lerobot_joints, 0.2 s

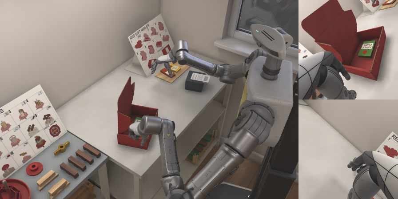R joints 18 41 -7 115 29 -89 32, 619 -403 126, 0 1 -100, 99 -13 0, 104, tips 9 -9 133, 25 111 135, 7 112 136, -12 112 131. L joints 29 48 -36 130 43 -78 29, 555 171 127, 0 0 -100, -81 59 0, 16, tips 15 -28 134, 16 -73 135, 7 -47 80, -11 -43 72. Torso joints 763. Base. Camera 188 1140 1257, 24 -73 -64, -95 -32 1
{"right_j1.pos": 18.2, "right_j2.pos": 40.7, "right_j3.pos": -7.4, "right_j4.pos": 114.7, "right_j5.pos": 28.7, "right_j6.pos": -88.6, "right_j7.pos": 32.4, "right_grip.pos": 100, "right_thumb_x.pos": 8.9, "right_thumb_y.pos": -9.3, "right_thumb_z.pos": 133.2, "right_index_x.pos": 25.0, "right_index_y.pos": 111.4, "right_index_z.pos": 135.1, "right_middle_x.pos": 6.9, "right_middle_y.pos": 111.8, "right_middle_z.pos": 135.6, "right_ring_x.pos": -11.7, "right_ring_y.pos": 112.4, "right_ring_z.pos": 131.5, "left_j1.pos": 29.0, "left_j2.pos": 48.0, "left_j3.pos": -36.5, "left_j4.pos": 130.3, "left_j5.pos": 43.0, "left_j6.pos": -77.5, "left_j7.pos": 28.8, "left_grip.pos": 15, "left_thumb_x.pos": 14.8, "left_thumb_y.pos": -27.9, "left_thumb_z.pos": 134.3, "left_index_x.pos": 16.2, "left_index_y.pos": -73.1, "left_index_z.pos": 135.0, "left_middle_x.pos": 6.8, "left_middle_y.pos": -46.9, "left_middle_z.pos": 80.1, "left_ring_x.pos": -10.9, "left_ring_y.pos": -43.4, "left_ring_z.pos": 71.7, "t1.pos": 762.8, "forward.pos": 0.0, "left.pos": 0.0, "turn_left.pos": 0.0}

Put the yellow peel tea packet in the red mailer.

{"right_j1.pos": 15.7, "right_j2.pos": 44.3, "right_j3.pos": -2.2, "right_j4.pos": 110.9, "right_j5.pos": 32.1, "right_j6.pos": -85.2, "right_j7.pos": 28.9, "right_grip.pos": 99, "right_thumb_x.pos": 9.3, "right_thumb_y.pos": -9.4, "right_thumb_z.pos": 133.7, "right_index_x.pos": 25.0, "right_index_y.pos": 111.6, "right_index_z.pos": 135.6, "right_middle_x.pos": 6.9, "right_middle_y.pos": 112.0, "right_middle_z.pos": 135.6, "right_ring_x.pos": -11.6, "right_ring_y.pos": 112.1, "right_ring_z.pos": 131.4, "left_j1.pos": 29.0, "left_j2.pos": 48.0, "left_j3.pos": -36.5, "left_j4.pos": 130.3, "left_j5.pos": 42.9, "left_j6.pos": -77.5, "left_j7.pos": 28.8, "left_grip.pos": 16, "left_thumb_x.pos": 14.1, "left_thumb_y.pos": -28.0, "left_thumb_z.pos": 134.2, "left_index_x.pos": 15.9, "left_index_y.pos": -73.6, "left_index_z.pos": 135.1, "left_middle_x.pos": 6.7, "left_middle_y.pos": -46.8, "left_middle_z.pos": 80.3, "left_ring_x.pos": -10.9, "left_ring_y.pos": -43.4, "left_ring_z.pos": 71.8, "t1.pos": 762.8, "forward.pos": 0.0, "left.pos": 0.0, "turn_left.pos": 0.0}
